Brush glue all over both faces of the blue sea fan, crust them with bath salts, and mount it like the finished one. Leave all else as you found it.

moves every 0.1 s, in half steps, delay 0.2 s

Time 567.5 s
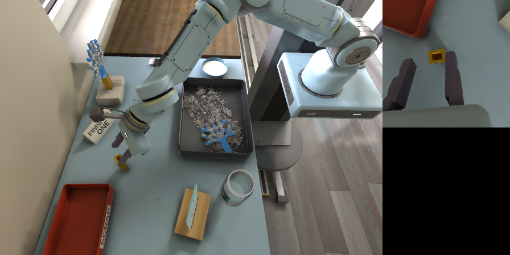C561 R451630306438570463449500586040e534566381

R491538495
R491532495
R494526495500498500493
R497522495e494520498
R498514496500500500492e494514498
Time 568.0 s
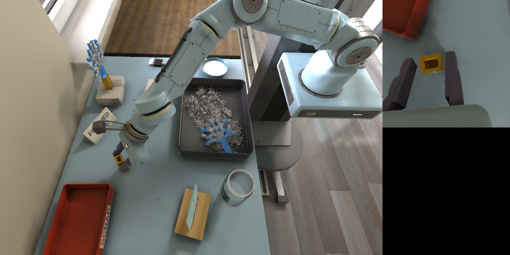C561 R449640304439570463449500586039e532573378

R501508496e498506496
Re498502496
R501500499
hold
hold
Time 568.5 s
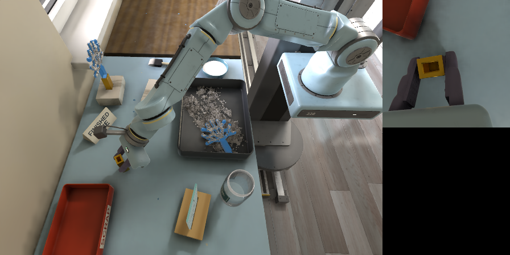C561 R449642303439570463449500586031e531575377

R500500500500500500469
hold
hold
hold
hold
hold
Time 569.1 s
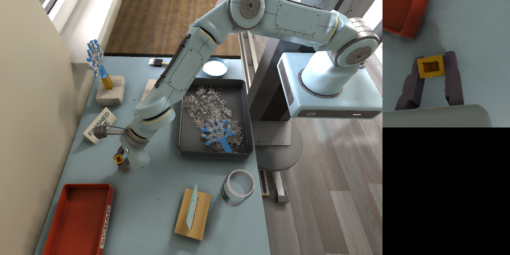C561 R449642303439570463449500586025e531575377

hold
hold
hold
hold
hold
R500492500
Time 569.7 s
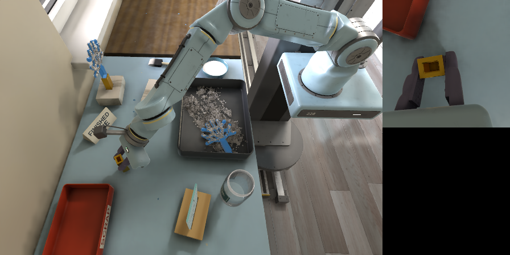C561 R449642303439570463449500586025e531575377

R499482501
R500466506500502500500
R503456511500504500500
R509446529500508500500
R514442550500514500500e523440531
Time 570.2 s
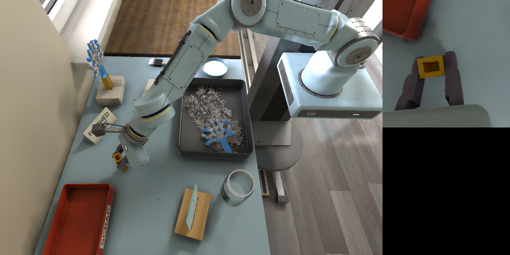C561 R449639304439570464449500586025e532573378

R523446574500522500500e529430539
R527454591500528500500e538424542
R530462604500530500500e542424543
R532472609500532500500e542434543
R533482613500534500500e541442542
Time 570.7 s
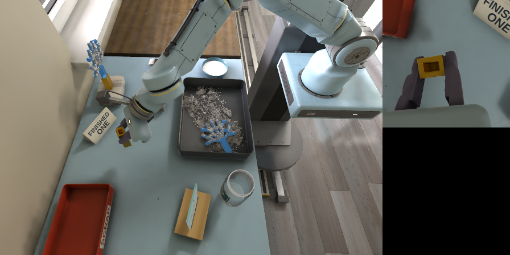C561 R454624322433570476466500594025e541552389

R533490610500532500500e538454539
R532500611500532500500e533462538
R532510611500532500500e528470535
R532518603501530499500e520480531
R529524590501528499500e514490529
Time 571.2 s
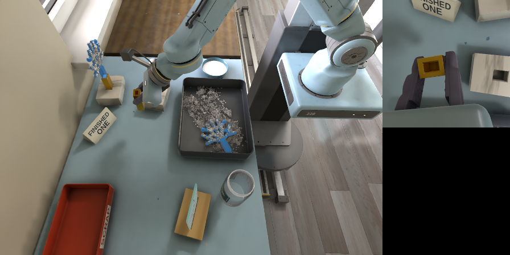C561 R462621349428570495493500600025e549541398

R523526574500522500500
R516526551500516500500
R509520526
R505514510499502499500
R502508504
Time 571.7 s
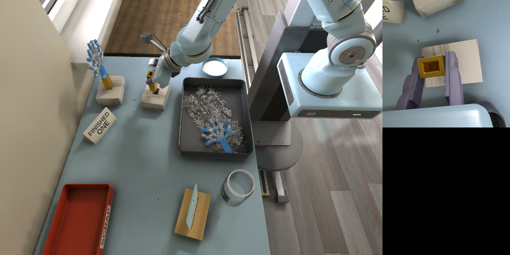C561 R468627372429570511516500599025e553538405

R500502500
hold
hold
R500502500
R499506501
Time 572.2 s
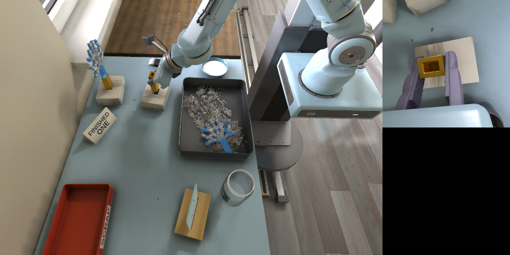C561 R469629373430570511517500599025e552539406

R499512501
R497514500
R499516499
R500516500499502501500
R500518500
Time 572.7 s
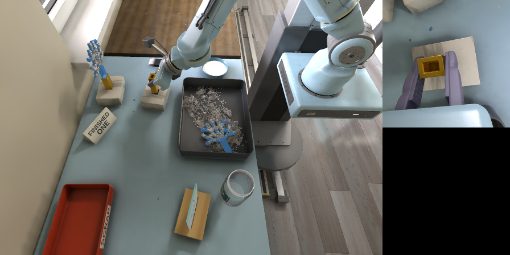C561 R468632373430570511517500599025e550541406

R500518500
R500516500
R500512500
R500508500
R500504500
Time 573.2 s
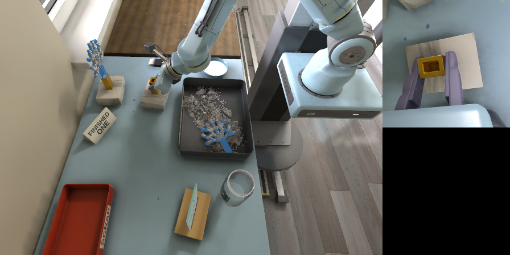C561 R468637373429570512517501598025e548544406

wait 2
R500508500
R500510500
R500514500
R500516500
R500518500
hold
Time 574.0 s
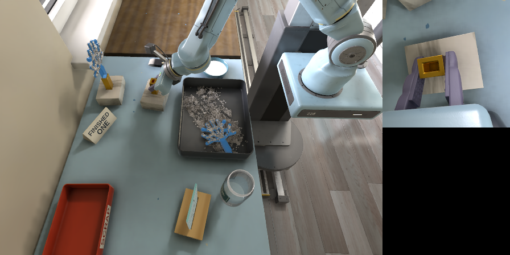C561 R468637373429569512517501598025e548544406

hold
R500514500
R500510500
R500506500e498504506
R500502500500500497510e499502504
R500502500501500499506e500500503
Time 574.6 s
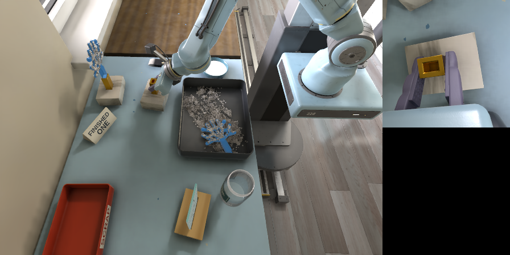C561 R468637373429569512517501598025e548545406

hold
hold
R500500500499500499507
R501500501
R502500504
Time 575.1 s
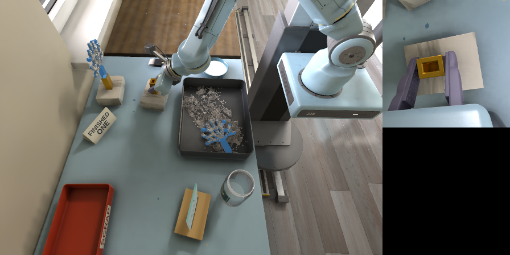C561 R468637373429570512517501598032e548545406

R500500506
R500498506
R503492503
R506482500
R507468498
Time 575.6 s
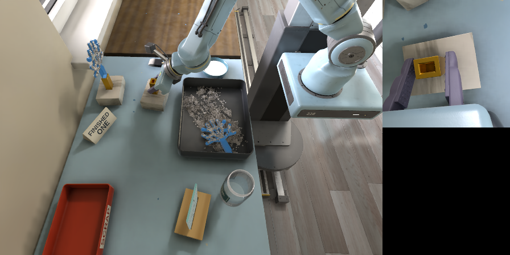C561 R469637374429570512517501598039e548544407

R510456498500504500500
R515452495500512500500
R521458492501524499492
R526470486501538499500e509482457
R529480483501550501490e498494448
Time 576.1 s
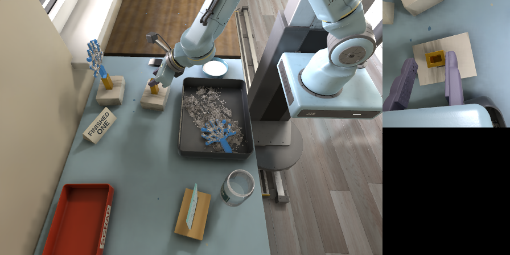C561 R472626373431570518526501596037e555536402

R530490481501560501500e489506437
R533496478501566499500e485514433
R534500477501566499500e481522435
R534500477500568500500e479526436
R535500475500568500500e479530439
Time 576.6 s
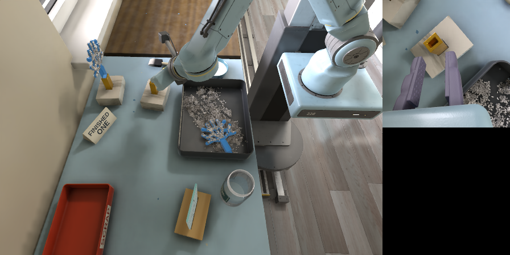C561 R480623369448570549569500573027e553536390

R537500474501566499500e480532445
R537504474501566499500e479536449
R537504474501568501500e480536453
R537504474501566501500e482536460
R537504471500566500500e482536466
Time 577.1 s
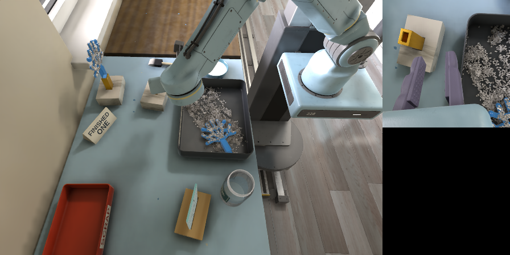C561 R491623361492570571599500511027e547546372

R537506471500566500500e481536473
R536506468501566499500e482536481
R536508468500566500500
R535510467500566500500
R535510467500566500500
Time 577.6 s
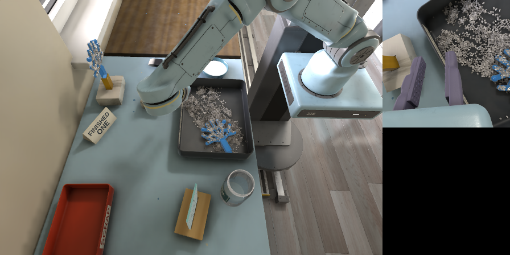C561 R501625353535570562587501451027e543555366

R533510465499566499500
R533510465499566499500
R535514464500568500500e487508539
R533516463500568500500e490500545
R529514464500566500500e497492543
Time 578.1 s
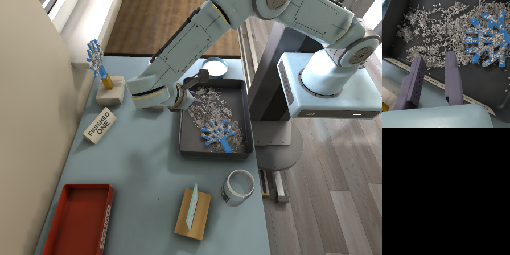C561 R510627344563570533547500412027e540559368

R528516463499566501500
R528518463499566501500
R529518461499568501500
R526518462499566501500
R523518465500566500500
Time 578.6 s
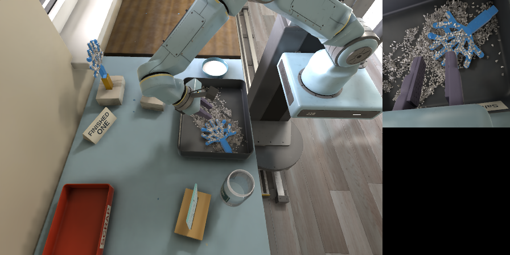C561 R519632333570570486480500402027e540554380

R522520466501566501500
R523520465500568503500e527460521
R522520466500566503500e525464520
R517518472500558503500
R516516476501548501500
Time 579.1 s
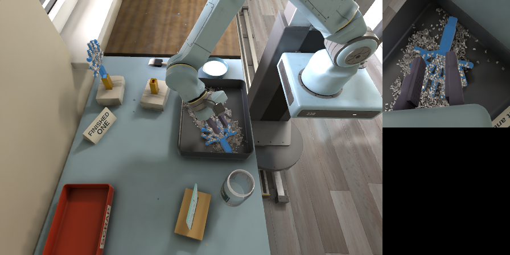C561 R525638323548570448426500432027e546545385

R512512484500536500500
R508508491499524501500
hold
R501500499501502501500
R500500500
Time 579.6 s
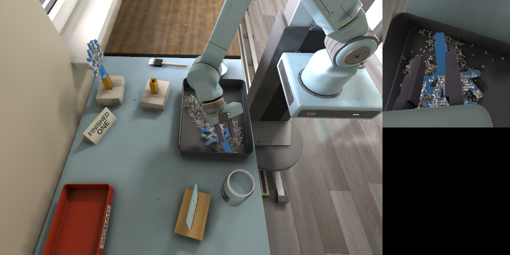C561 R528640319531570436410500457027e549541387

R500500500500500500500
hold
hold
hold
hold
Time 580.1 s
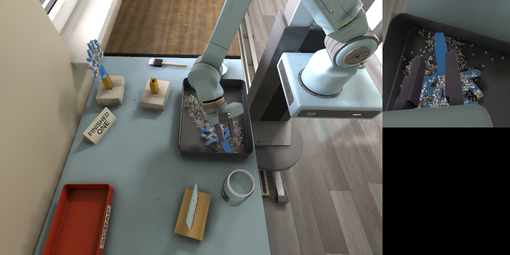C561 R528640319530571436410500457027e549541387

hold
hold
R501508499
R501516496500502500500
R501526493
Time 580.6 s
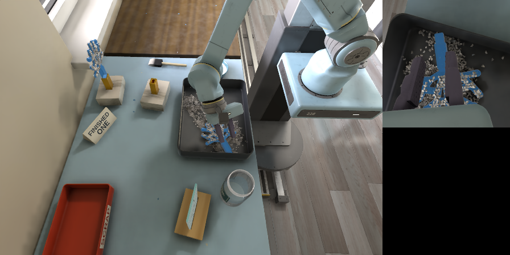C561 R528641319530571436410500457027e549541387

R502532494500504500500
R502532494
R503526497500502500496
R504520498
R504512501
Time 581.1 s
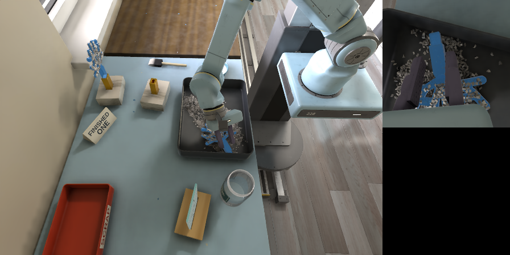C561 R528648317529571435409500459027e546546386

R503506500
R501504501
hold
hold
R500500500500500500476
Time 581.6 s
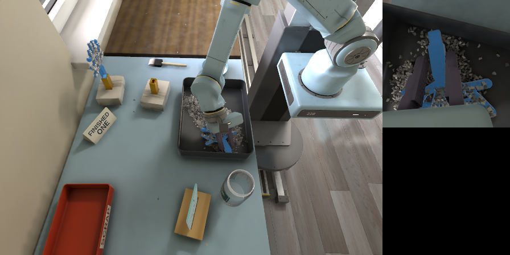C561 R529650317529571435409500459023e544548386

hold
hold
hold
hold
hold
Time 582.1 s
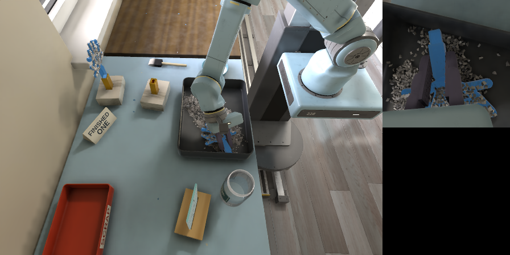C561 R529650317529571435409500459017e544548386

hold
hold
hold
hold
hold
hold
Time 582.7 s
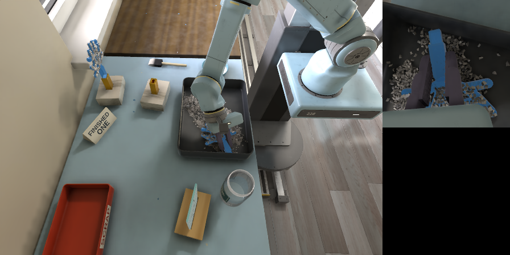C561 R529650317529571435409500459017e544548386

hold
hold
hold
hold
hold
hold
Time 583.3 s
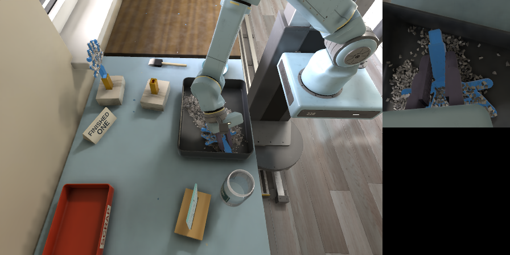C561 R529650317529571435409500459017e544548386

hold
R500490500
R500480500
R501468501500498503500
R500460503499496504500
R500454506495490512500e522472517
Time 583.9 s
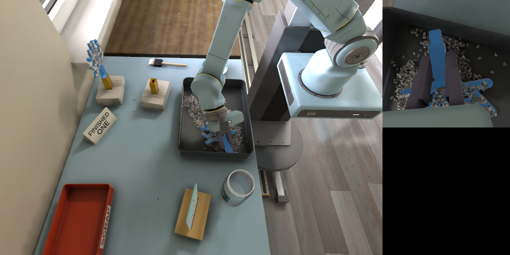C561 R529648317529571435409500459017e545546386

R496458510491482522500
R497468516488474532500
R497478519484468542500
R497486524483462549500
R496488526483460552500
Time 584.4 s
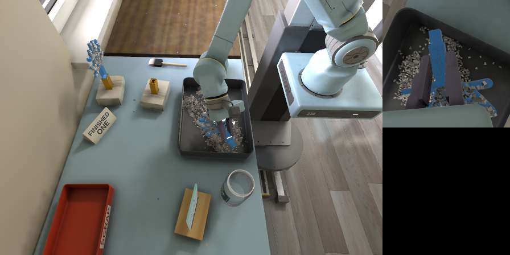C561 R529637320525571434419478446017e551539391

R496490526485458553500
R497492527488458553500
R497492524489460554500
R497490524491460556500
R496490526492460554500
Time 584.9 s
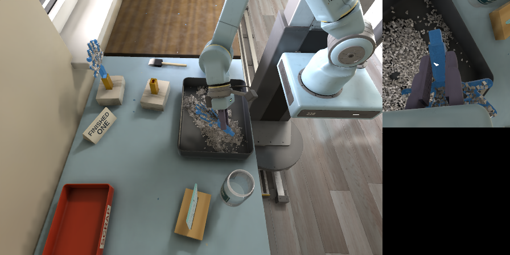C561 R528635328514571431471436428017e553540410

R496492526492458554500
R497492527493458556500
R497490527496460555500
R496490526498460557500
R496492526499458555500
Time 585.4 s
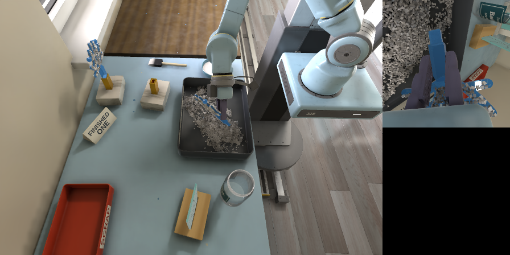C561 R527632334505571430529432433017e555542421

R497492527502458555500
R497490527502460555500
R496490526503460554500
R496492526506460553500
R497494521506464548500
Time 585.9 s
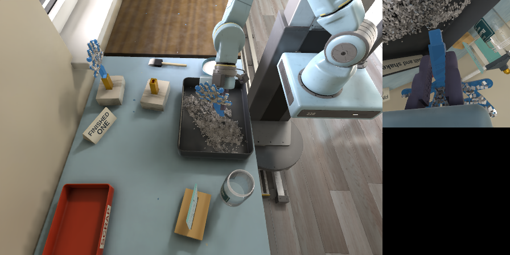C561 R526630342494571430585466459017e560544434

R500494518505470539500
R499496513503480530500
R499496507502488518500
R497494497500494508500
R497492492
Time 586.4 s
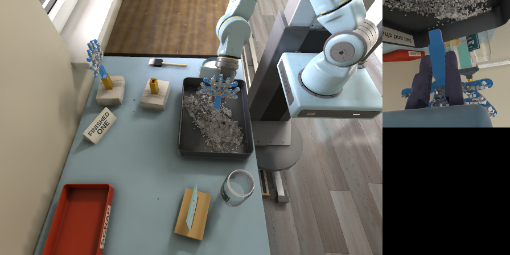C561 R525629346487571431598498480017e563544439

R502502504
R504512517500500500500
R500502506
R496490486
R500498494
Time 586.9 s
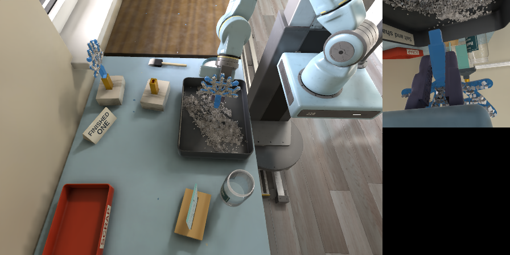C561 R525629347487570430598500482017e564544440

R502510515
R502506513
R501496496
R500494492
hold
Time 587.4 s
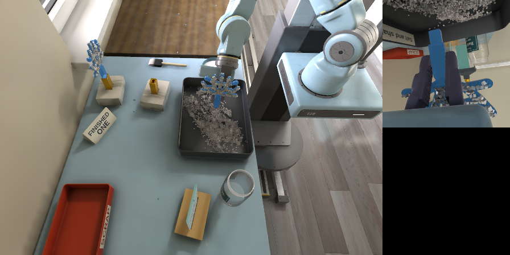C561 R525629347487571430598500482017e564544440

hold
hold
R490494502500506500500
R478486507500516500500
R462476512500530500500
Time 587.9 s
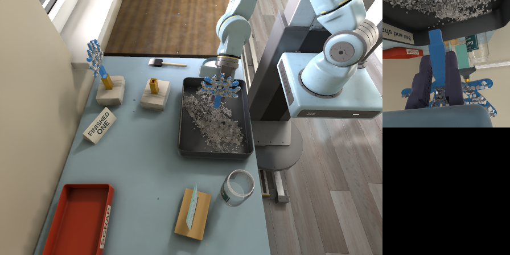C561 R524628347486571431598500480017e564543440

R446468519500542500500
R431462524500552500500
R421460526500562500500
R418464529503566500500
R418470529503566500500
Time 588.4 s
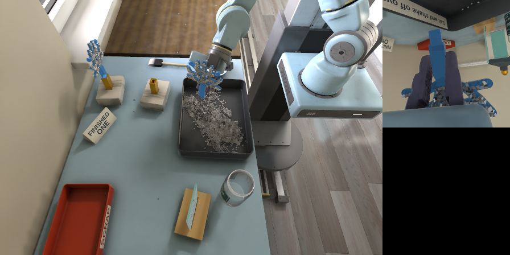C561 R509619352459571442581499442017e571531428

R427478528501560501500
R434484527501554501500
R441490525501548501500e498486412
R445496523501546501500e491494420
R448502526503546500500e487500416
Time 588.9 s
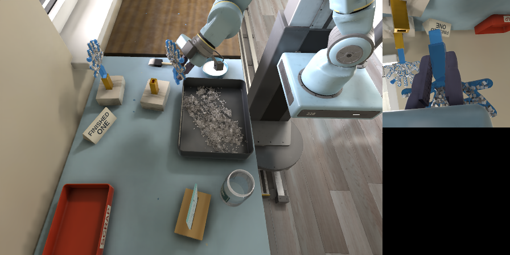C561 R491614358437571468545500410017e573521406

R449504521503542500500e485506414
R453510520500540500500e481514419
R454514521500540500500e480522418
R457516518503538500500e478526416
R463520515503534500500e476530431
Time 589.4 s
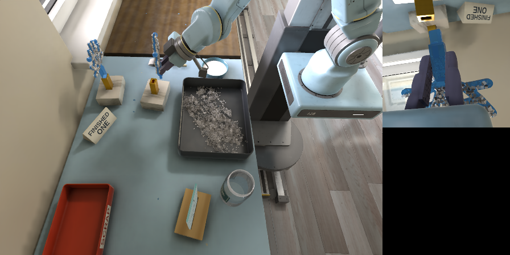C561 R475615365429571498502499400017e569523381

R474520511501524501500e479526454
R486518506500514500500e483518477
R495512503
hold
hold
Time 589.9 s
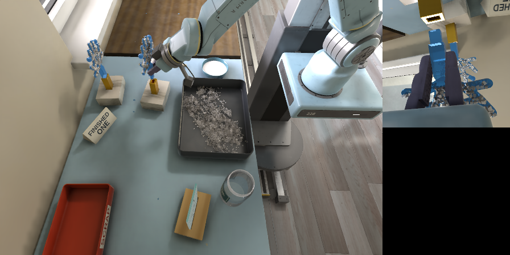C561 R469619367430571512483500402017e564529370

R501500499
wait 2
R501504499
R501508499
R501510499
R501510499
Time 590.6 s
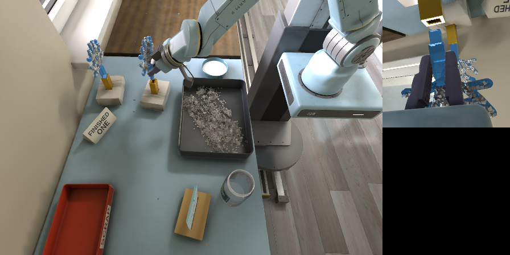C561 R469620367430571512483500401017e564529370

R501514499
R500516500
R499516501
R500516500
R500516500
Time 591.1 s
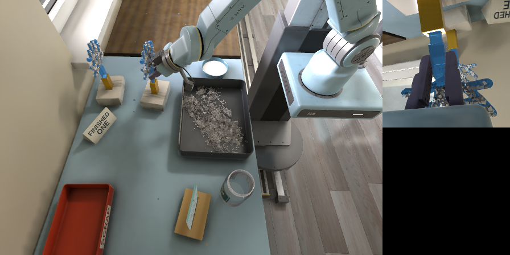C561 R470624367430571512483500401017e562531371

R500512500
R500506500
hold
hold
R500504500501500499511
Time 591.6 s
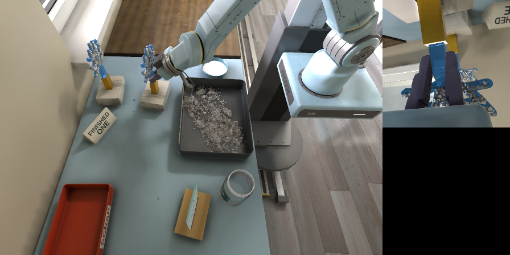C561 R469627367430570512483500401017e560532372

hold
hold
hold
R500500500500500500506
R500500497
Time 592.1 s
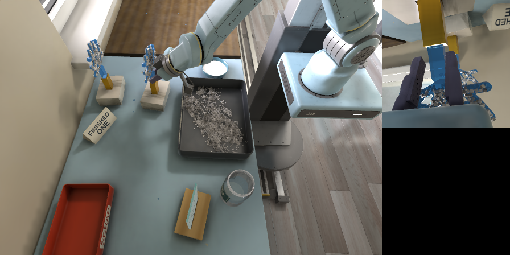C561 R469627367430571512483500401028e560532371

hold
R500500494
R502500494
R507498495
R517496496
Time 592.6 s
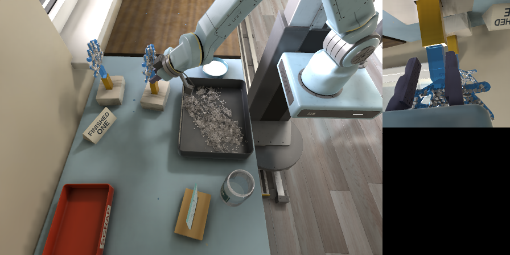C561 R469627366430571512483500401034e560532370

R529492494
R542486492
R552478490
R557468490
R563456489
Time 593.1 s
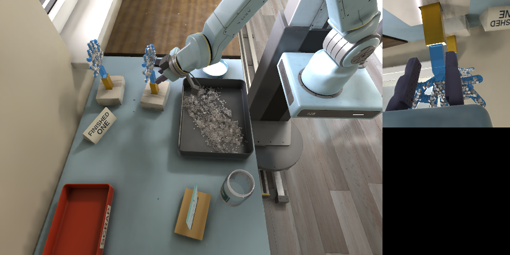C561 R477625365430571512483500401034e566527371

R563450489e566458508
R557450490
R544460493
R529472494
R517484496
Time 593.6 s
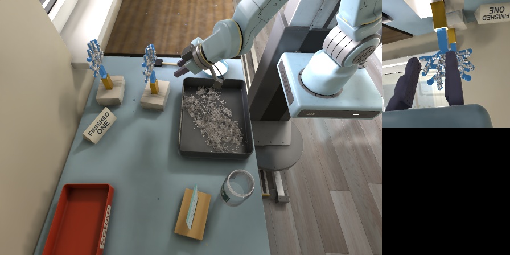C561 R493612362430571512483500401034e583517372

hold
hold
hold
hold
hold
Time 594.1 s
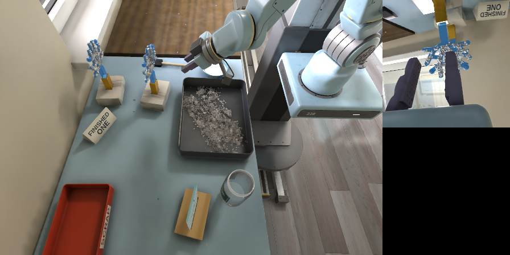C561 R496610361430571512483500401034e586515372

hold
hold
hold
hold
hold
